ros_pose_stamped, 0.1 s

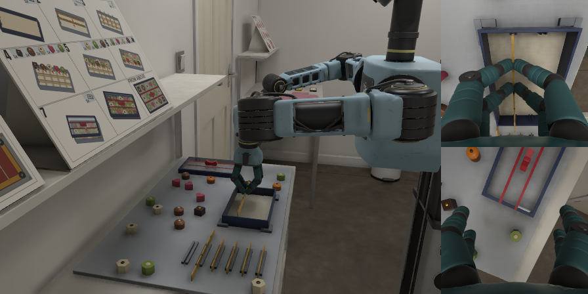R 462 -315 944, 38 18 -91, 42 -91 0, 112, tips 19 -66 131, 19 66 131, -19 66 131, -19 -66 131. L 415 -46 881, 0 0 -100, -100 2 0, 0, tips 19 5 130, 19 -8 131, -19 -7 130, -19 6 130. Base. Camera 250 999 1364, 22 -92 -32, -97 -23 1
right_pose: {position: {x: 0.4619, y: -0.3147, z: 0.9441}, orientation: {x: -0.953, y: -0.210, z: -0.211, w: 0.048}}
right_gripper: {position: 0.1117}
right_thumb: {thumb_x: 0.0186, thumb_y: -0.0659, thumb_z: 0.1311}
right_index: {index_x: 0.0186, index_y: 0.0659, index_z: 0.1311}
right_middle: {middle_x: -0.0186, middle_y: 0.0658, middle_z: 0.1312}
right_ring: {ring_x: -0.0186, ring_y: -0.0658, ring_z: 0.1312}
left_pose: {position: {x: 0.4147, y: -0.0462, z: 0.8805}, orientation: {x: 0.699, y: -0.715, z: 0.001, w: 0.000}}
left_gripper: {position: 0.0000}
left_thumb: {thumb_x: 0.0186, thumb_y: 0.0046, thumb_z: 0.1304}
left_index: {index_x: 0.0186, index_y: -0.0081, index_z: 0.1306}
left_middle: {middle_x: -0.0186, middle_y: -0.0073, middle_z: 0.1303}
left_ring: {ring_x: -0.0186, ring_y: 0.0056, ring_z: 0.1301}
base: {forward: 0.0000, left: 0.0000, turn_left: 0.000}

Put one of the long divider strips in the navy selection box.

right_thumb: {thumb_x: 0.0186, thumb_y: -0.0658, thumb_z: 0.1312}
right_index: {index_x: 0.0186, index_y: 0.0657, index_z: 0.1312}
right_middle: {middle_x: -0.0186, middle_y: 0.0657, middle_z: 0.1312}
right_ring: {ring_x: -0.0186, ring_y: -0.0657, ring_z: 0.1312}
left_pose: {position: {x: 0.4146, y: -0.0464, z: 0.8738}, orientation: {x: 0.699, y: -0.715, z: 0.001, w: 0.000}}
left_thumb: {thumb_x: 0.0185, thumb_y: -0.0092, thumb_z: 0.1227}
left_index: {index_x: 0.0186, index_y: 0.0135, index_z: 0.1182}
left_middle: {middle_x: -0.0186, middle_y: 0.0138, middle_z: 0.1182}
left_ring: {ring_x: -0.0186, ring_y: -0.0133, ring_z: 0.1192}
